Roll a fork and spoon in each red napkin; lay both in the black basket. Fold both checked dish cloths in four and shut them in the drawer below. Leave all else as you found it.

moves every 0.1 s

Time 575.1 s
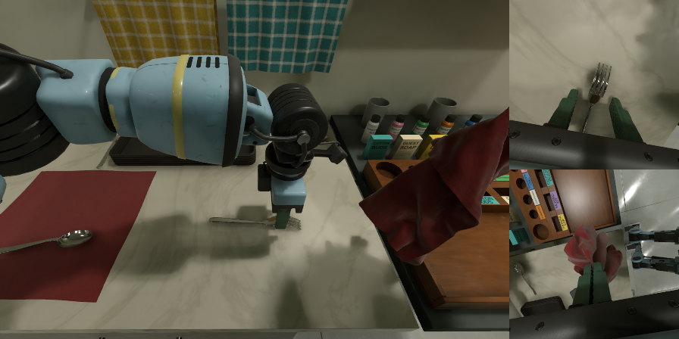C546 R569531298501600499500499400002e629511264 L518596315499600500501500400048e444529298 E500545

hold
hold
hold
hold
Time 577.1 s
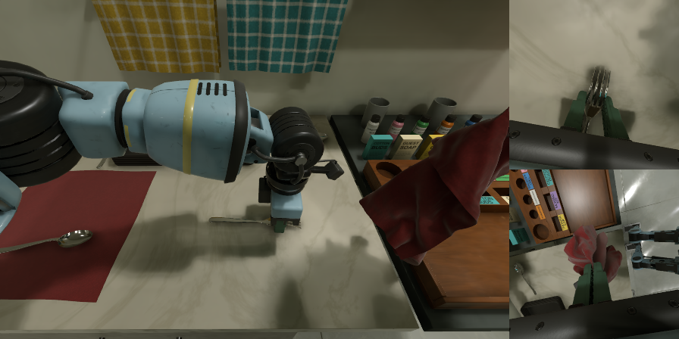C546 R569531298501600499500499400002e629511264 L519605315499600500496500400024e445533299 E500545

L500500500500500500490
L500500500500500500490
hold
hold
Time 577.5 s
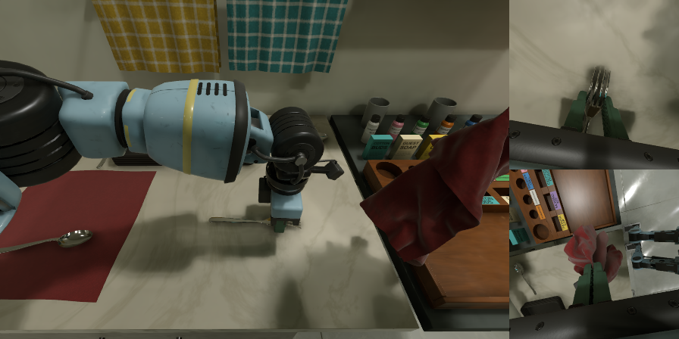C546 R569531298501600499500499400002e629511264 L519605315499600500496500400024e445533299 E500545

hold
hold
hold
L497489499
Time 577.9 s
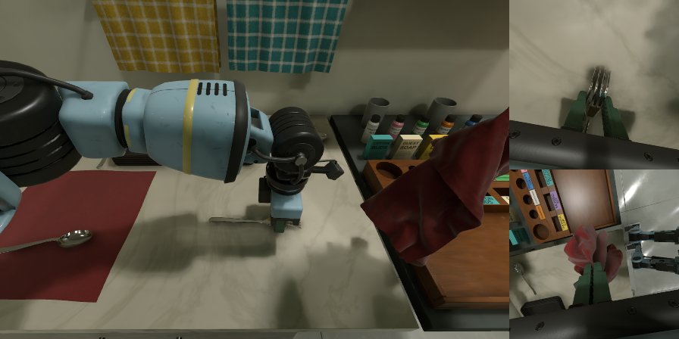C546 R569531298501600499500499400002e629511264 L519604314499600500496500400024e445533299 E500545

L494479499
L492475499e491483497
L489478498
L477485497
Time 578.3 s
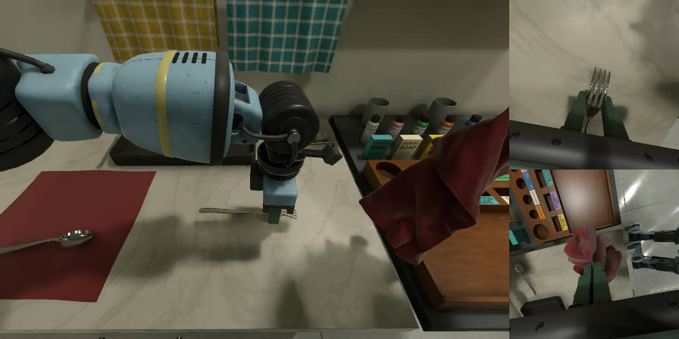C546 R569531298501600499500499400002e629511264 L514594314499600500496500400024e441527298 E500545

L464493496
L457497496500499499500
L456497496
L457496496499499500500
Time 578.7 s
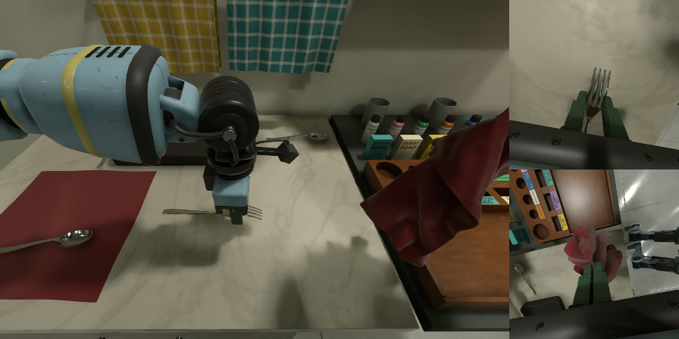C546 R569531298501600499500499400002e629511264 L496593312500600501497501400024e424526295 E500545

L458496496499499500500e460495486
L458497496500498500500
L458497495
L458497495500499500500
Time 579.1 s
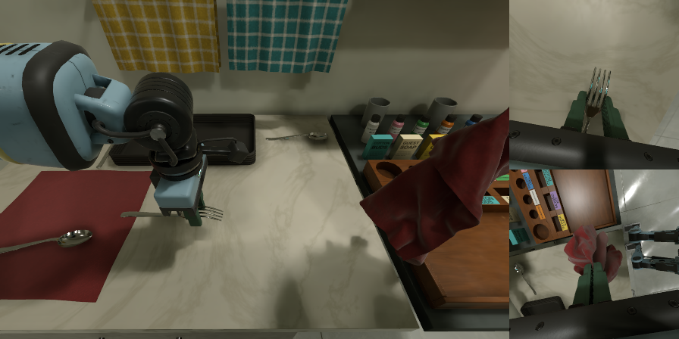C546 R569531298501600499500499400002e629511264 L477591310501600501499501400024e406524288 E500545

L458497496499499499500
L458497496499499499500e465502476
L457497496500499500500e465501473
L457497496500499500500e467504472
